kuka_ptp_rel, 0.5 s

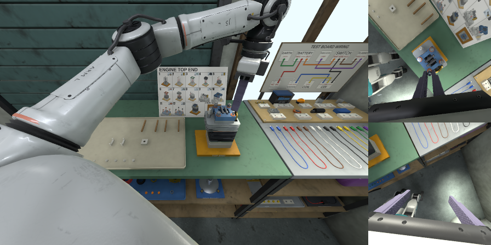R joints -28 129 46 102 -54 93 -142, 405 -302 299, 0 0 -100, 0 -100 0, 128. L joints 107 15 -90 61 -77 102 142, 554 99 251, 0 0 -100, 100 8 0, 14. Torso joints 389. Base. Head 34 42. Camera 139 47 505, 62 42 -67, 56 -83 0

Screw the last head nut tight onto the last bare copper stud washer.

L: PTP_REL {A1 -1.10, A2 0.71, A3 -0.38, A4 1.82, A5 -0.46, A6 -1.30, A7 0.88}
L: GRIP(0.0)
